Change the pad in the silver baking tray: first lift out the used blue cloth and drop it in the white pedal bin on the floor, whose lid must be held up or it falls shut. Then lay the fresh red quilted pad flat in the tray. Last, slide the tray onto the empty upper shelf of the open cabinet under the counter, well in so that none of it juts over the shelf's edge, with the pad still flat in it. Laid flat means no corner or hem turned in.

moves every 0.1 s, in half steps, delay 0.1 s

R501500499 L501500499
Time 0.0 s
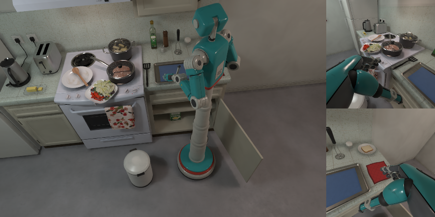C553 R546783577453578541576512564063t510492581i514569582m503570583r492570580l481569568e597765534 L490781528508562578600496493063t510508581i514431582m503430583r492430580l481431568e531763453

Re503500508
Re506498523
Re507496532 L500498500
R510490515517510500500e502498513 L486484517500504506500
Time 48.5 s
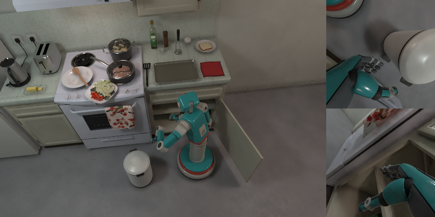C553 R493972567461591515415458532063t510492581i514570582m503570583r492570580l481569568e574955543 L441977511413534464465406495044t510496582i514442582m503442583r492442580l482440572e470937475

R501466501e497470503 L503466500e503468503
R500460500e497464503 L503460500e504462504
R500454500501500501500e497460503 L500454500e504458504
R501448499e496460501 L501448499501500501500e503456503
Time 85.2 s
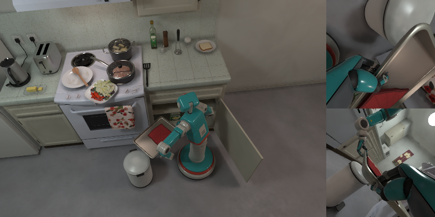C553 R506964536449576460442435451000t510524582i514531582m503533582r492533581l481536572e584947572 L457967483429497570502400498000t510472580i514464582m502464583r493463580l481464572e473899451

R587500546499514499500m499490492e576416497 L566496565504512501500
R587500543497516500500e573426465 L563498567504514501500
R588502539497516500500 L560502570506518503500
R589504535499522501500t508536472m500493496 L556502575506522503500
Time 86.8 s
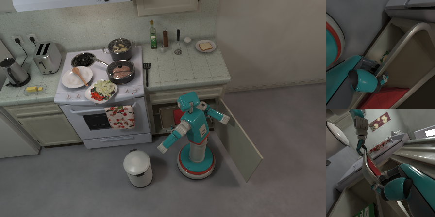C553 R559971565435576501424435498000t510525582i514531582m501534582r491534581l481537573e605923530 L488973553488498599500400498000t510472580i514464582m502463583r492463580l482464572e470940476

R488534581m501493495l501495499e489556562 L488532592
R489534588499502499500e488550578 L488530592
R489534591e482544584 L488530592507502499500
R491534589t508535473m502495497e474540586 L489532591t506471481l501504498
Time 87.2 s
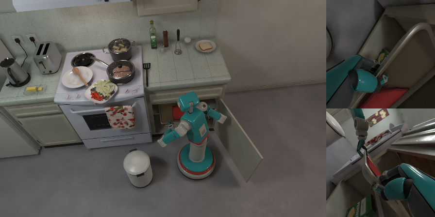C553 R556979582435576503424435500000t510525582i514531582m501533581r491534581l480537573e602935542 L485981573492498600500400498000t510472580i514464582m502463583r492463580l482464572e471944494

R492534588499502501500e465536589 L491532589504500499500
R493530572497502500500e462526578 L494526575
R496522555496502499500m501493496l502494498e467516562 L496516555504500499500
R499510530 L499506530
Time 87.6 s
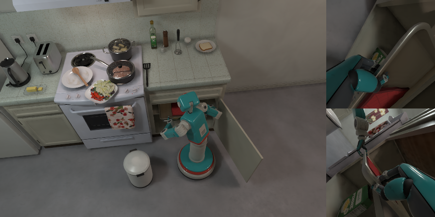C553 R554987601435576502424435501000t510525582i514531582m502534582r491534581l480537573e595943560 L483989592492499600500400499000t510472580i514464582m502464583r492463580l481464571e478945512

L500498511
Rm502495497r503486490 L500494500506500497500
hold
hold
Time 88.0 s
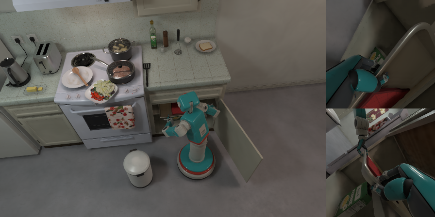C553 R554988605436577502423436501000t510524582i514531582m501533581r492534581l480536573e593944564 L482990596492499600500400499000t510472580i514464582m502464583r492463580l481464571e480945517

R501498499t507533478i498482489r502490494l500497499 L500498500t504474484i498520487m501513492r500506497l502503499
R501500499t503516494i499492496m500498499r501495497l501498500 L500500500t501488495i499509496m500506497r500503499l501502500
R501500499t500499500i500501500m500501500r500501500l500501500 L500500497t500501500i500499500m500499500r500499500l500499500
Rt500497500i500503500m499503500r499503500l500502500 Lt500502500i500497500m500497500r500497500l500498500
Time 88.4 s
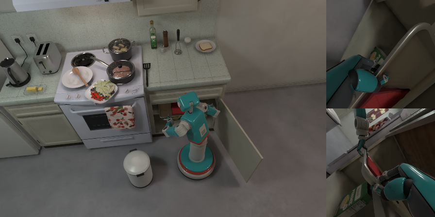C553 R554988605436577502423436501000t510524582i514531582m502533582r492534581l480537573e592944564 L482991596492499600500400499000t510473580i514464582m502464582r492464580l482464572e481945517

Rt500496500i500505500m499505500r500505500l500503499 Lt500503500i501495500m500495500r500495500l499495500
Rt500487499i500517500m499513500r499516500l501513499 Lt500512501i500486500m500485500r500489500l499488501
Rt500488500i499517500m500514501r501512499l502514498 Lt500515501m500487500l499487500
Rt500493500i499513500m501511501r501508499l502509499 Lt500516501i500491501r500491500l500490500
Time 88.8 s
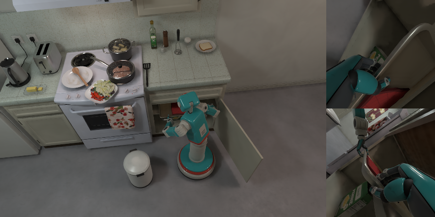C553 R554989605436577502423436502010t510518582i514538582m501539582r491541581l481542573e592944564 L482991596492497600499400497011t510479581i514458582m502458583r492458580l481458572e481945517

Rr501504499l500504499 Lt500506500l501494500
Lt500500501l501497500
Rl499500500 Lt500497500
R501494499 L501498496t500499500i500498499m500499500r500498500l500498500
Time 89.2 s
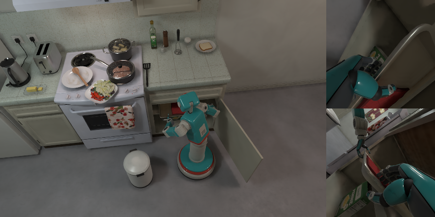C553 R554989605436576502424436502029t510511582i513550582m502550583r492550580l482552572e592944564 L482991596492497600499400497033t510492582i514449583m502448582r492449580l481447572e482946516

R516476498 L503498475i500498500
R524456496500502500500 L504498453t500502500i500497500m500498500r500497500l500497500
R498460487499516499500 L502498443t500502500
R463474480496532496500m500501500l500501500 L500496443t500502500m500498500r500498500
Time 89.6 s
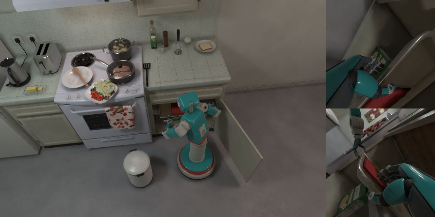C553 R557984604436577502423436503029t510511582i513550582m502550583r492551580l482552572e596941562 L483991591492497600499400497033t510491582i514447583m502447582r492447580l481445572e479947511

R430486474493548493500 L484490445
R409492470491556492500t501501500i500501500r500501500e499502435 L468484447
R406494472493554493500e497502458 L460480452
R416496477496550493500t502505500 L456478459
